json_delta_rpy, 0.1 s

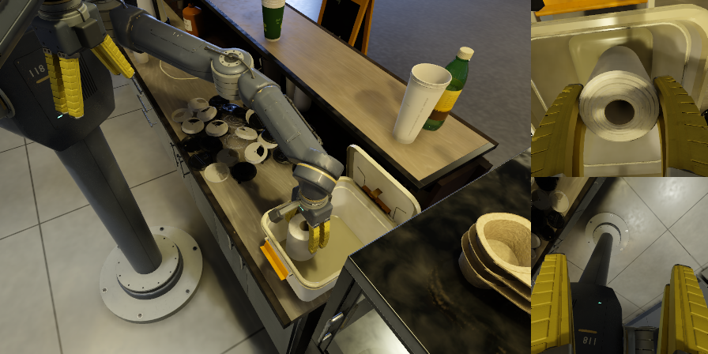R 351 -101 530, 0 0 -100, 3 -100 0, 110. L 770 4 168, -1 0 -100, -83 56 0, 81. Camera 854 -445 905, -26 59 -76, 91 42 1

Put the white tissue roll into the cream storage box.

{"left": {"position": {"x": -0.4, "y": 0.3, "z": -17.3}, "grip": 0.71}}
